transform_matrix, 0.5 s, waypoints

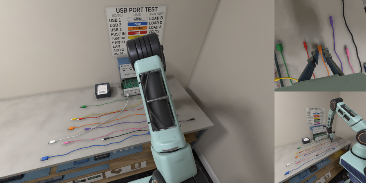R 510 -175 874, 0 -31 -95, -100 0 0, 15. Base. Camera 1 115 1555, 72 -18 -67, -24 -97 0
matrix: 0.000 -1.000 0.000 0.510 -0.950 0.000 -0.312 -0.175 0.312 0.000 -0.950 0.874; gripper: 0.015
base: 0.000 0.000 0.000

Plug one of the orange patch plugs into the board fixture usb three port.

matrix: 0.100 -0.995 0.032 0.520 -0.944 -0.105 -0.311 -0.165 0.313 0.001 -0.950 0.920; gripper: 0.000
